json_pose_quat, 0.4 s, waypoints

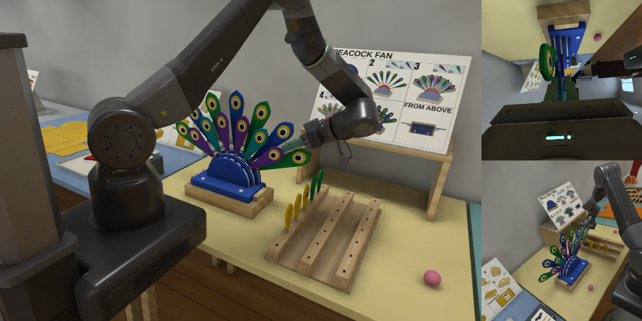R 502 -170 227, -1 85 -52, -100 0 1, 15. Base. Camera -319 -504 557, 79 47 -40, 53 -85 3
{"arm": {"position": [0.502, -0.170, 0.227], "rotation": [0.342, -0.616, 0.618, 0.348], "gripper": 0.015}, "base": [0.000, 0.000, 0.000]}

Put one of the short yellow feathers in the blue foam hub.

{"arm": {"position": [0.488, -0.214, 0.270], "rotation": [0.212, -0.674, 0.674, 0.215], "gripper": 0.054}}
